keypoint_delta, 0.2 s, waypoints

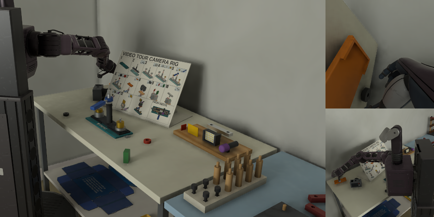R -198 599 2101, 70 71 -9, 12 0 99, 41, tips 13 2 104, 13 74 106, 5 37 63, -8 34 56, -17 33 50. Base. Camera 636, 1 34 94, 100 -3 0

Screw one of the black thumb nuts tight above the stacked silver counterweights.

R503503500499499495500499504t500505500i500503500m500500500r500501500l499500499 B500500500
